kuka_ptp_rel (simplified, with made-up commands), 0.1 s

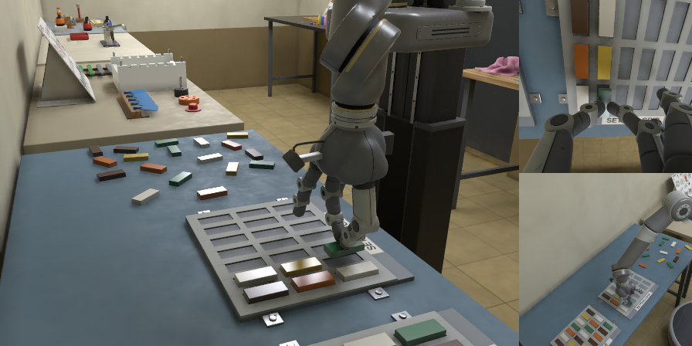R joints -45 58 4 84 -19 50 135, 470 433 58, -5 -8 -100, -12 -99 8, 1, tips 0 -12 175, 30 95 176, 0 12 178, -30 95 177. Torso joints 915. Base. Camera 900 965 419, -44 -82 -37, -88 47 0

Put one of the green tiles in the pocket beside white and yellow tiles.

PTP_REL {A1 -0.02, A2 0.35, A3 -0.02, A4 -0.27, A5 0.04, A6 -0.10, A7 0.01}
GRIP(0.0)
